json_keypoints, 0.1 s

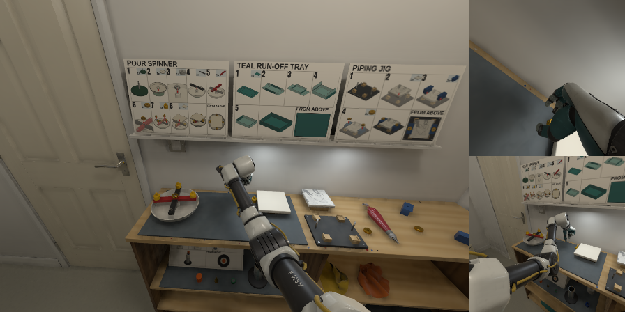R 608 -516 94, -2 -3 -100, 76 -64 0, 25, tips 15 19 124, 15 75 126, 6 43 74, -10 40 66, -22 39 60. Base. Head -38 24. Camera 85 -61 618, 71 -56 -44, -61 -79 2
{"arm": {"points": [610.1, -512.3, 214.2, 590.5, -501.1, 94.2, 624.8, -530.1, 94.3], "thumb": [14.7, 19.1, 124.4], "index": [14.9, 74.8, 125.8], "middle": [6.4, 43.3, 74.1], "ring": [-9.5, 39.7, 65.9], "little": [-21.6, 39.0, 59.8]}, "base": [0.0, 0.0, 0.000], "head": [-0.655, 0.419]}

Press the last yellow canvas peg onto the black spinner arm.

{"arm": {"points": [605.9, -539.2, 196.6, 569.5, -547.4, 80.4, 603.7, -576.8, 80.5], "thumb": [14.4, 18.9, 124.3], "index": [14.9, 74.5, 125.8], "little": [-21.4, 39.1, 59.9]}, "base": [-0.1, 0.0, 0.000]}
